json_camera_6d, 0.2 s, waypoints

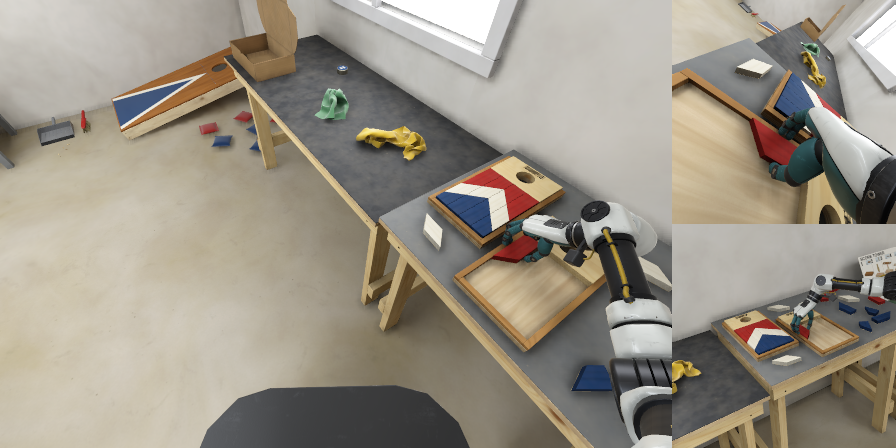R 471 65 774, -3 57 82, -53 -70 47, 47, tips 15 17 124, 24 79 125, 6 80 125, -10 43 56, -22 42 51. Base. Head -1 50. Camera 679, 0 -63 -78
{"arm": {"position": [0.471, 0.065, 0.774], "rotation": [-0.844, 0.423, -0.329, -0.535, -0.704, 0.467], "gripper": 0.047, "thumb": [0.015, 0.017, 0.124], "index": [0.024, 0.079, 0.125], "middle": [0.006, 0.080, 0.125], "ring": [-0.010, 0.043, 0.056], "little": [-0.022, 0.042, 0.051]}, "base": [0.000, 0.000, 0.000], "head": [-0.023, 0.881]}

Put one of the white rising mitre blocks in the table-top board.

{"arm": {"position": [0.470, 0.059, 0.767], "rotation": [-0.844, 0.423, -0.329, -0.535, -0.691, 0.485], "gripper": 0.052, "thumb": [0.015, 0.013, 0.124], "index": [0.024, 0.081, 0.125], "middle": [0.006, 0.081, 0.125], "ring": [-0.010, 0.042, 0.061], "little": [-0.022, 0.040, 0.056]}, "base": [0.000, 0.000, 0.000], "head": [-0.023, 0.881]}
